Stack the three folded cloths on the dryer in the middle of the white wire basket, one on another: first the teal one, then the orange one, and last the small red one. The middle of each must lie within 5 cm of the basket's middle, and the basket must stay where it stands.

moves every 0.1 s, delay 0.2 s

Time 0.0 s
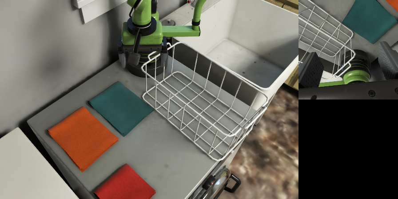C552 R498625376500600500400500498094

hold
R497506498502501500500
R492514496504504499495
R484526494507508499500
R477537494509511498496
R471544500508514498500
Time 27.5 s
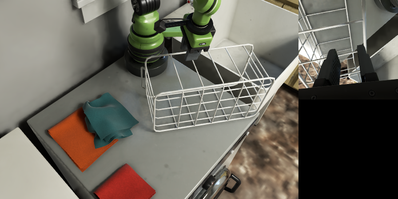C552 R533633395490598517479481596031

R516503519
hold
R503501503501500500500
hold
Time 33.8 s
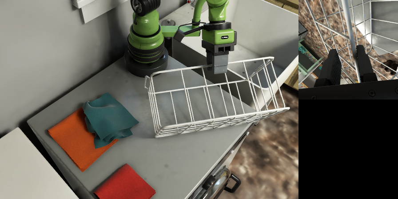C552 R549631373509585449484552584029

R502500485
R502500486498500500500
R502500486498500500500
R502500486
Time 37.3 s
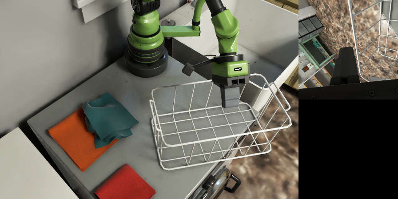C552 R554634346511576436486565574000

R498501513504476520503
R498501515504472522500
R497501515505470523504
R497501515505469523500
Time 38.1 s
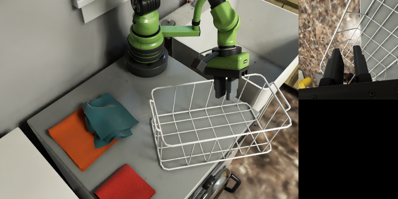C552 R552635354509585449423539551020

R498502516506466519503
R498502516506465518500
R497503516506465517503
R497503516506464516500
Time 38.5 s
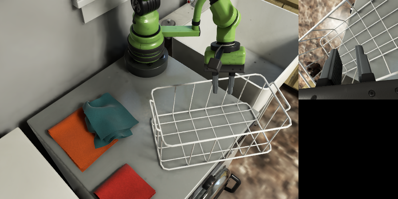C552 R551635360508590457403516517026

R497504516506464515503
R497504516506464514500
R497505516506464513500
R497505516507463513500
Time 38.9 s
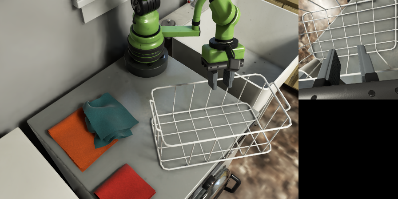C552 R550636365506594466403498475032

R497505516507463512503
R497506516507463511500
R497506516507463509500
R497507516507462508500
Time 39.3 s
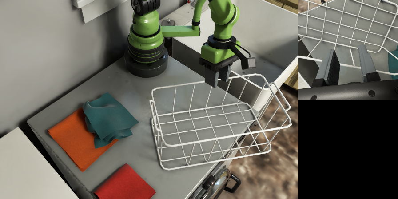C552 R549638371504597476424488437035

R497507516508462508503
R497507516508462507500
R497507516508462506500
R497506515508463504500
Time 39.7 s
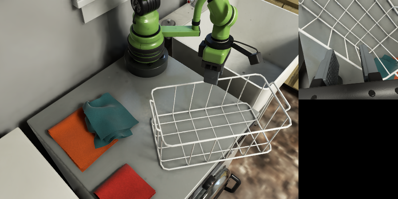C552 R548640376503599486460488409038

R498506515508464504500
R498505512506470503500
R498504510505477502503
R499502506503486500500
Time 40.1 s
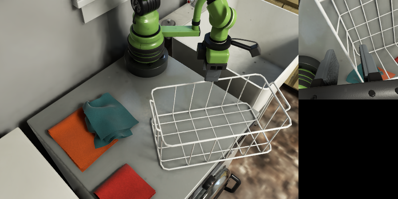C552 R547642381501600496503496400038

hold
hold
hold
hold
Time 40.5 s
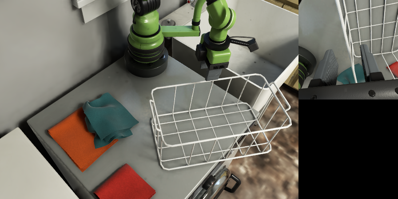C552 R547643383501600500519499402041

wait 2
R500511500500500501496
R500522501500500501492
R499531501
R499534501500500500497
R499533501
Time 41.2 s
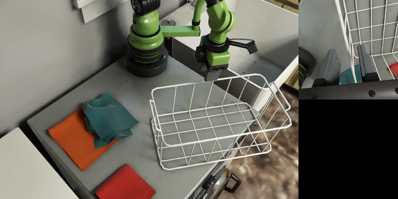C552 R547646383500600500519500402033

R500530501
R500520501
hold
hold
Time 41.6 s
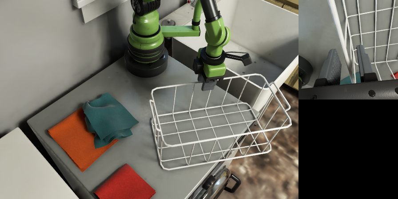C552 R546657384500600500519500402030

R500500500500500500470
R500500500
hold
hold
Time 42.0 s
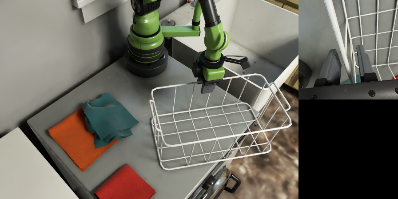C552 R546660384500600500519500402022

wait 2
R503500503500502500500
R507500507500505500500
R512500512500509500500
R515500515500511500500
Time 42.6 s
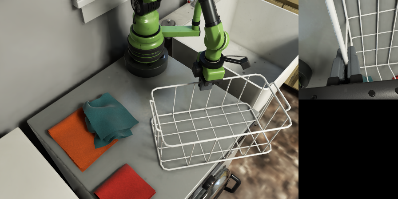C552 R547660384500600500519500402004

R516500516500512500500
R516500517500513500500
R516500516500513500500
R516500516500514500500
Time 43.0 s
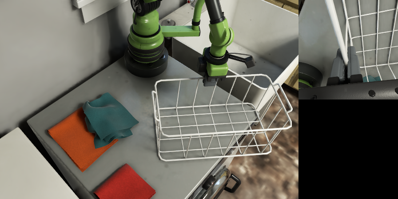C552 R551660389500600500507500400004

R515500514500514500500
R514500513500514500500
R513500512500514500500
R512500511500514500500
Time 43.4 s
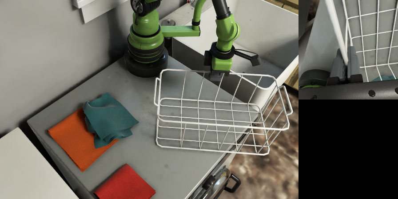C552 R556660394500600500490500401004

R510500510500514500500
R508500509500513500500
R506500507500514500500
R505500506500514500500
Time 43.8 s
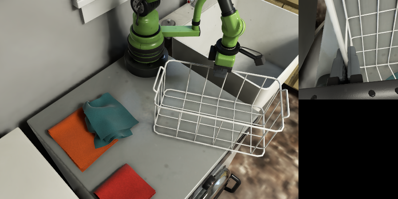C552 R560660398500600500473500404004

R503500504500514500500
R502500504500514500500
R501500503500514500500
R500500502500514500500
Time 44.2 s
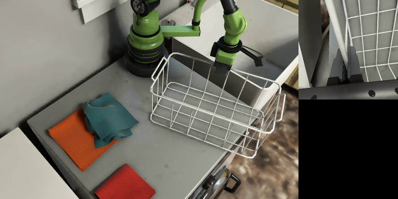C552 R562660400500600500458500409004

R498500500500514500500
R497500499500514500500
R496500498500514500500
R495500498500513500500
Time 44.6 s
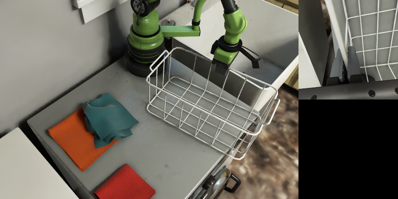C552 R562660401500600500443500418004

R495500499500511500500
R496500499500509500500
hold
hold
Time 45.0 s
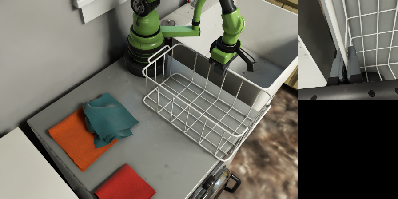C552 R561660401500600500431500427004

hold
hold
R500500500500501500532
hold
hold
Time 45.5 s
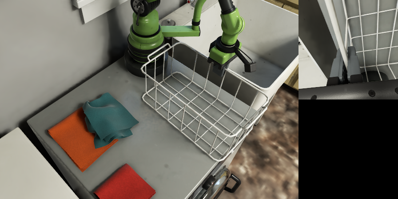C552 R560660400500600500428500430004

hold
R500493500500500500503
R500481500
R497468498500501500506
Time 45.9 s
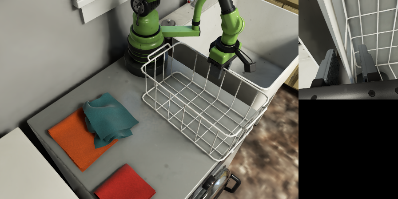C552 R560660400500600500428500431036

R492458495501504500500
R482461490502509501500
R469475484505515502500
R459490479506519502504
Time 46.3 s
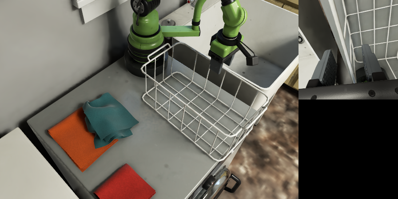C552 R559651400500600500427500432045

R453499477507522502500
R450501477506523502500
R449501478506523503500
R448501479505523503504
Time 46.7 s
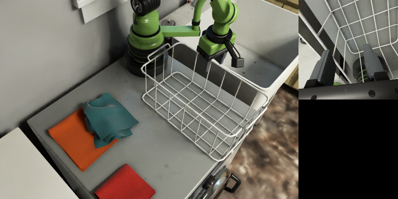C552 R547644393499600506415503448049

R447501481504524502500
R446502483504524502500
R446502486503524501500
R445503488502524501505
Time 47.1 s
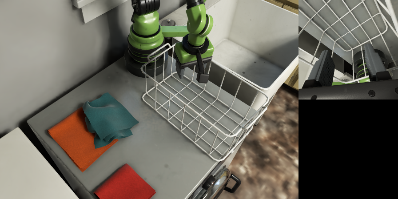C552 R530645386500599513404503473053

R445504491501524501500
R445506495500524501500
R445509498500524501500
R446514502499524501504
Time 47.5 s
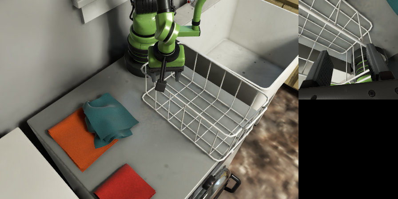C552 R512645381503599516400503501058

R447518504499524502500
R448522507498524502500
R449525509498524502500
R450528511497524502505
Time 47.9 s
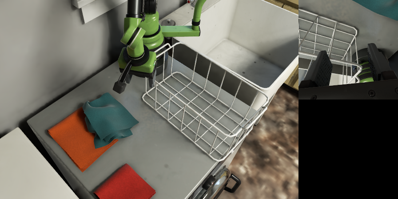C552 R494649381507599514404503529062

R452530512497524502500
R453532513497524502500
R455533513498524502500
R458533512498524502504
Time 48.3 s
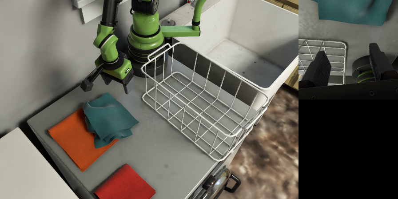C552 R477658384509599508416503554067

R462533511497523502500
R468530510497521502500
R475525508498517502500
R483517505499512501500
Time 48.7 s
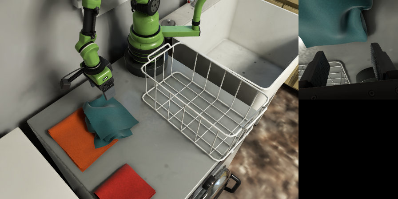C552 R462669387510599503434504575071

R491510503
R496504501500503501500
hold
hold
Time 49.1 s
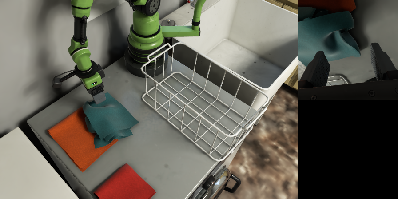C552 R456676389509600500447505585071

R500500500500500500500
hold
hold
R501511499500500500503
R502522499
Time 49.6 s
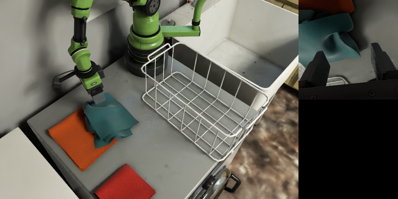C552 R455676389508600499448505585071

R503531498
R503533498
R502528499
R502522499500500500481
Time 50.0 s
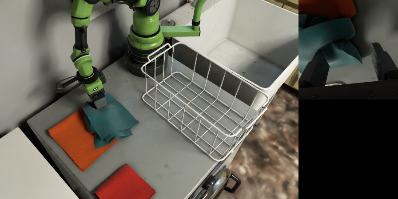C552 R456684389508600500448505585074

R503513496
R504507493500500500467
R506504493
R506504493501500500490
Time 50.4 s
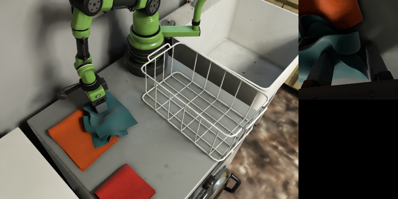C552 R457690388508600499448505585046

R506504492501500500490
R506504493501500500490
R506504493501500499490
R506504494501500499490
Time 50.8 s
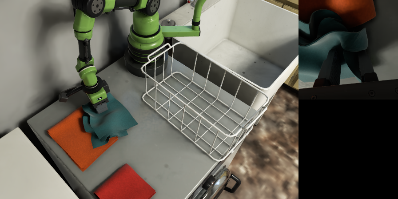C552 R458690385508600498448506585024

R504504496501500499490
R503504498501500499492
R502504500501500499493
R502504500501500499495
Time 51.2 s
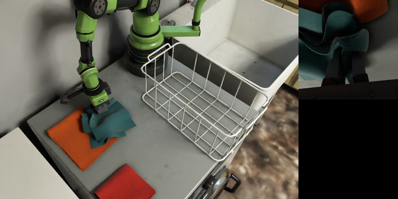C552 R460690383508600498448506585011

R501504501501500500495
R501505501501500500495
hold
hold
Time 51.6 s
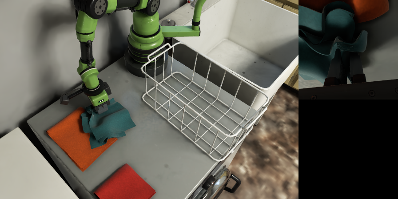C552 R460689382507600498448505585009

hold
R507495498502501498500
R514484495
R523470491501502497500
R528459488500503497500
R533452484
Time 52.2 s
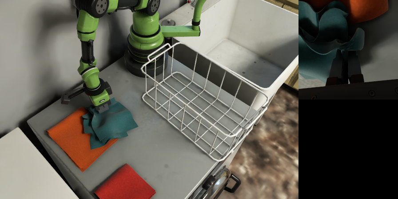C552 R461688382508600499448505585005

R535449481499502498500
R536449479499502498490
R536449478498501497500
R535449476
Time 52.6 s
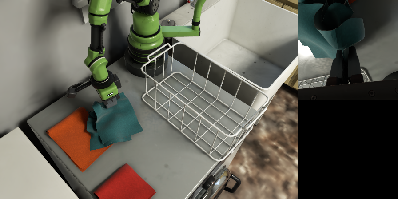C552 R472673377510599499451506587005

R533449474497500498500
R531448472496500499500
R528447471496499499500
R525447471496499499500
